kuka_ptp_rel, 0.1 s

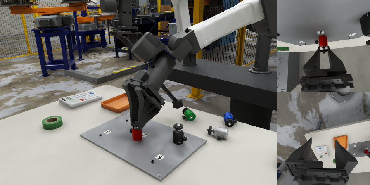R joints -10 12 89 74 90 1, 357 -351 181, 7 -1 -100, 19 98 1, 75. L joints 33 62 51 23 116 24, 626 5 50, 76 3 -64, -3 100 1, 24. Camera 973 472 354, -57 -75 -34, -78 62 -5

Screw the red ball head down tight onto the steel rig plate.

L: PTP_REL {A1 -2.30, A2 -2.00, A3 4.06, A4 -3.86, A5 -10.80, A6 -9.49}
L: GRIP(14.4)
